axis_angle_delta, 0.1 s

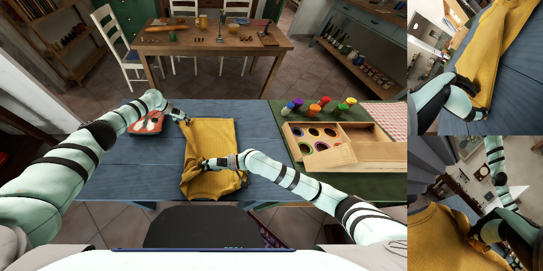R 326 0 843, 5 50 -86, 8 86 50, 0, tips 11 43 103, 18 37 104, 2 43 107. L 603 123 814, 14 -5 -99, 5 100 -4, 33, tips 13 -17 104, 18 -63 105, 4 -62 105. Base. Head 0 50. Camera 124 9 1394, 57 0 -82, 0 -100 1

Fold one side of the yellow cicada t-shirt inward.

right position: 0.1 0.0 0.0; thumb: 0.7 3.1 -2.1; index: -0.4 -2.2 -1.4; middle: 0.3 -1.7 -1.0
left position: 0.0 0.0 -0.3; rotation: -0.83 0.54 -0.13 0.1; gripper: 3.4; thumb: 0.0 0.1 0.1; index: 0.0 0.1 0.1; middle: 0.0 -0.1 0.0
base: 0.0 0.0 0.0
head: -0.1 0.0
